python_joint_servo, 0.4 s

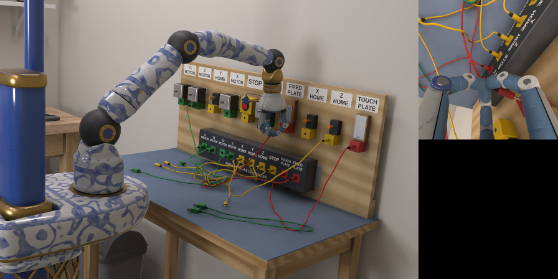R joints 8 41 -5 61 5 71 -12, 651 -111 207, 12 0 -99, 99 -3 12, 1, tips 0 -10 132, 8 0 134, -7 -1 135. Torso joints 577. Base. Camera -689 -1252 582, 66 71 -23, 74 -67 7
arm.servo_j([0.145, 0.713, -0.091, 1.069, 0.085, 1.246, -0.206])
arm.gripper.move(0.001)
arm.move_thumb(0.000, -0.010, 0.132)
arm.move_index(0.008, 0.000, 0.134)
arm.move_middle(-0.007, -0.001, 0.135)
torso.move(0.577)
base.move(0.000, 0.000, 0.000)

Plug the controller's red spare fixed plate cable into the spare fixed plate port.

arm.servo_j([0.144, 0.724, -0.091, 1.046, 0.085, 1.258, -0.203])
arm.gripper.move(0.000)
arm.move_thumb(0.000, -0.006, 0.128)
arm.move_index(-0.006, -0.004, 0.124)
arm.move_middle(0.008, -0.004, 0.124)
